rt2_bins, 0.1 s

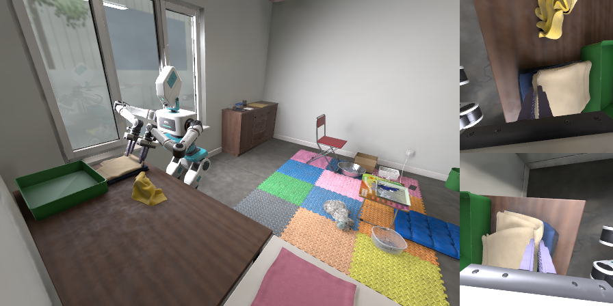R 436 -130 820, 46 -2 -89, -89 4 -46, 10. L 446 57 821, 46 -3 -89, 89 -5 46, 8. Base. Camera 1111 1279 1478, -76 -51 -41, -57 82 3

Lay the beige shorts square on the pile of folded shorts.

0 125 128 127 128 130 128 238 126 128 128 128 132 128 240 128 128 128
